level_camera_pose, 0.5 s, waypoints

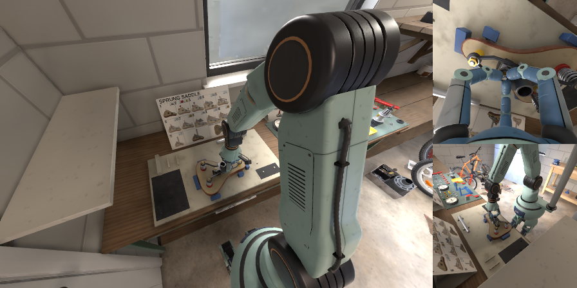R 64 616 373, 0 100 0, -96 0 -30, 9, tips 0 -12 133, 13 4 133, -8 8 133. Base. Head -22 51. Camera 709, 0 77 63, 100 0 0
R516654343500600500404500470009t500500500i500500500m500500500 B500500500 E500500

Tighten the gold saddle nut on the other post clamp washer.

R516654343501600500401501489000t500515489i479492483m516486484
